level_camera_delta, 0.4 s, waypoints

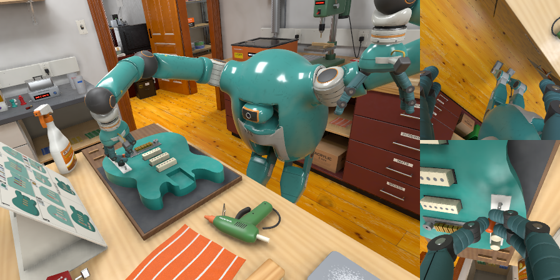R -328 420 718, -8 93 35, -72 19 -67, 1, tips 0 -10 146, 12 6 146, -12 11 147. L 360 264 570, 1 100 0, -99 1 13, 126, tips 0 75 145, 12 -74 147, -12 -74 147. Base. Camera 1397, -5 48 88, 99 11 0

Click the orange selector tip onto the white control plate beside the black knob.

R501505495520473513499t500503499i500500500m500495498 L500500500500500500500 B500500500
